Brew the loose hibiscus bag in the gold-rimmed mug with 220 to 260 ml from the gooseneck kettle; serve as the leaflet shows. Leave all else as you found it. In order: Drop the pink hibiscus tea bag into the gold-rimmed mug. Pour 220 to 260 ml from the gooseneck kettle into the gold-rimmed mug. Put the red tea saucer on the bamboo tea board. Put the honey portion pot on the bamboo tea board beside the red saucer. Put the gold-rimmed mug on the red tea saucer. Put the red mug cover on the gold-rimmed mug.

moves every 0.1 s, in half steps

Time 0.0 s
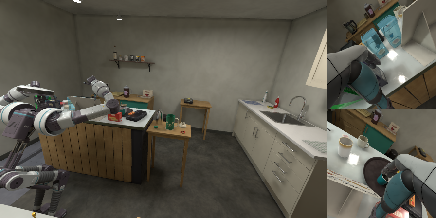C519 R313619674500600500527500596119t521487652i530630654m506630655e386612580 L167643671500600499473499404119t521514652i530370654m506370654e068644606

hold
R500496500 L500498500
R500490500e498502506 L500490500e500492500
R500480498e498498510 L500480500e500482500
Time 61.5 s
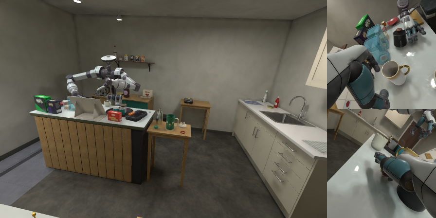C519 R206690800532594490590466472000t582618598i533600629m507605637e101603890 L287636753500600500598500518035t523480640i523404641m508446593e398607823

hold
Rt500500501
Rt499501500
hold
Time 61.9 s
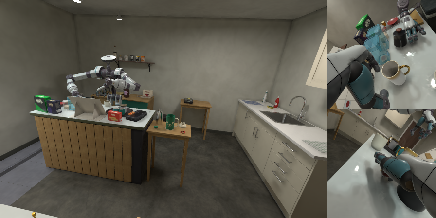C519 R206690800532594490590466472000t583618598i533600629m507605637e101603890 L287636753500600500598500518035t523480640i523404641m508446593e398607823

Rt500501500i500498500m500498500
Rt501500500i499487494m500486493
Ri499484492m500482491
Ri500485491m500483490
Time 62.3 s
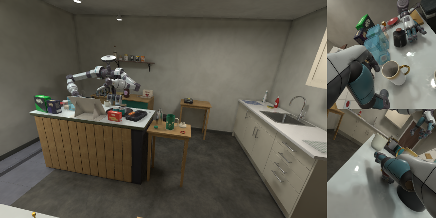C519 R206690800532594490590466472000t584618598i532587623m507590630e101603891 L287636753500600500598500518035t523480640i523404641m508446593e398607823

Ri500487489m500485488
Ri500489489m500487488
Ri500490488m500489487
Ri500492488m500491486
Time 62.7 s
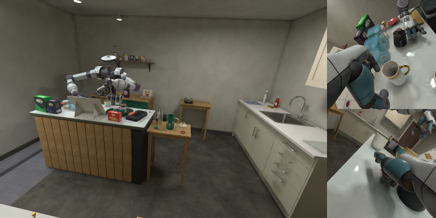C519 R206690800532594490590466472000t584618598i533573609m507574615e101603891 L287636753500600500598500518035t523480640i523404641m508446593e398607823

Ri500493488m500492486
Ri500492487m501491486
Ri500499499m500500499
Ri500499498m500499499
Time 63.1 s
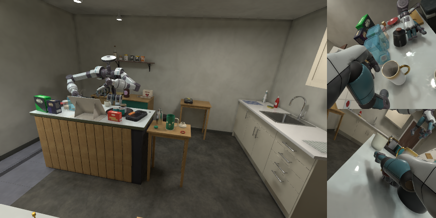C519 R207690800532594490590466472000t585618598i532567601m508568603e101603890 L287636753500600500598500518035t523480640i523404641m508446593e398607823

Ri500499497m500499498
Ri500498496m500498496
Rm500498496
Rm500499497
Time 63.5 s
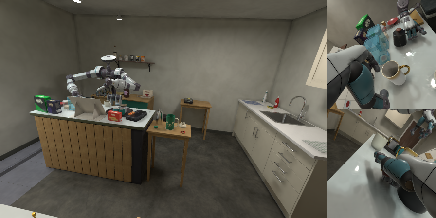C519 R206690800532594490590466472000t585618598i532566600m507566599e101603890 L287636753500600500598500518035t523480640i523404641m508446593e398607823

Ri500498496m500499496
Rm500499496
Ri500498495m500499496
Ri500498495m500499495
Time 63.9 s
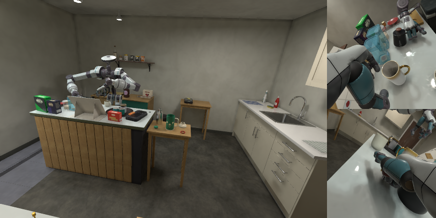C519 R206690800532594490590466472000t585618598i532565600m507565594e102603890 L287636753500600500598500518035t523480640i523404641m508446593e398607823

Rm500499495
Ri500498495m500499496
Rm500499496
Ri500498495m500500496
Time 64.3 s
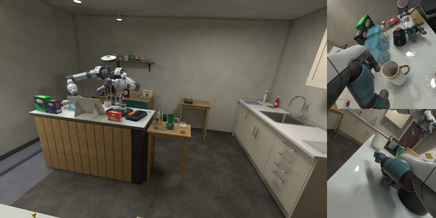C519 R206690800532594490590466472000t585618597i532563599m507564589e102603890 L287636753500600500598500518035t523480640i523404641m508446593e398607823

Rm500500496
Ri500498496m500500496
hold
Rm500500499
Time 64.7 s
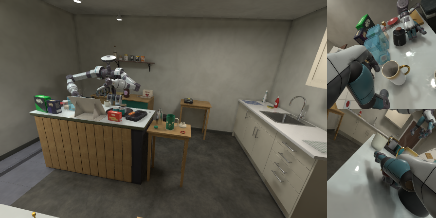C519 R206690800532594490590466472000t585618597i532562597m507564586e102603890 L287636753500600500598500518035t523480640i523404641m508446593e398607823

Ri500499497m500500497
hold
hold
Ri500499497m500500497
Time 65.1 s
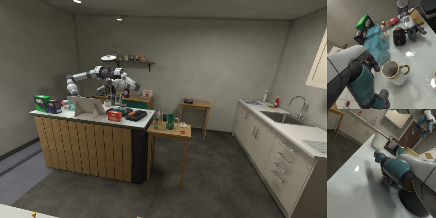C519 R206690800532594490590466472000t585618597i532561597m507563585e102603890 L287636753500600500598500518035t523480640i523404641m508446593e398607823

hold
hold
Ri500499496m500500497
hold
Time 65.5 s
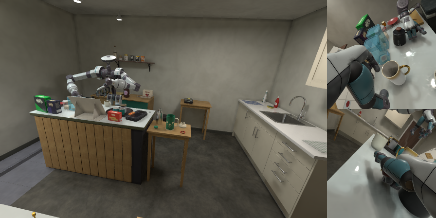C519 R206690800532594490590466472000t585618597i532560596m507563584e102603890 L287636753500600500598500518035t523480640i523404641m508446593e398607823

hold
Rm500500499
hold
Rm500500498
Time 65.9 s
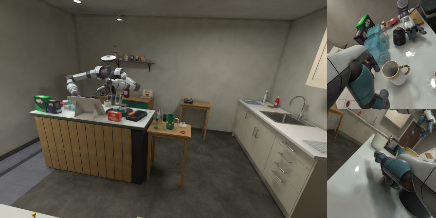C519 R206690800532594490590466472000t585618597i532559596m507562584e102603890 L287636753500600500598500518035t523480640i523404641m508446593e398607823

Rm500500499
Ri500499496m500500497
hold
hold
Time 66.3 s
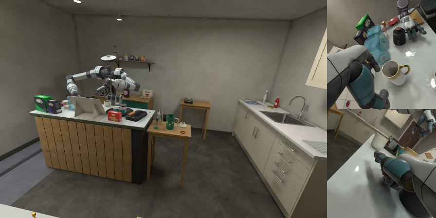C519 R206690800532594491590466472000t585618597i531558595m507561583e102603890 L287636753500600500598500518035t523480640i523404641m508446593e398607823

Ri500499496m500500497
R500496500m500500499
R500494500498500498500m500500498
R500490500i501500496
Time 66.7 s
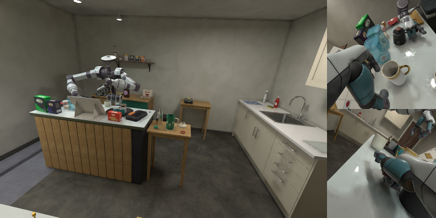C519 R207690800533594491589465472000t585618597i531557594m507560583e102603890 L287636753500600500598500518035t523480640i523404641m508446593e398607823

R502488500496500496500i501500496
R504480500496500494500i500499495m500501495
R504474500496500492500i500499495
R506468498494500490500i500499495
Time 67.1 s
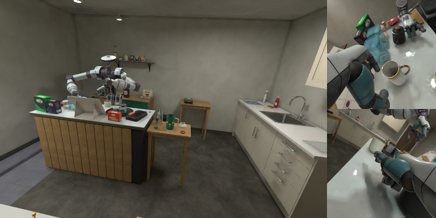C519 R208686800538592490588461472000t584618597i532556593m507559580e101604892 L287636753500600500598500518035t523480640i523404641m508446593e398607823

R506462500495500488500i500499495m500501496
R506460500495500486500i500499495m500501496
R506458498495500484500i500499495m500501496
R508462498495500484500i500499495m500501496
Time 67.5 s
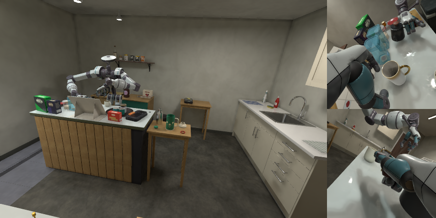C519 R209678799548587489582450473000t584618597i531554591m507558578e101605895 L287636753500600500598500518035t523480640i523404641m508446593e398607823

R508464498495502484500i501499495m500501496e499504512
R508470500495500488500i501499495m500501496e500504510
R506476500494500492500m500501496e500508510
R504488502i500500495m500501496e502510508
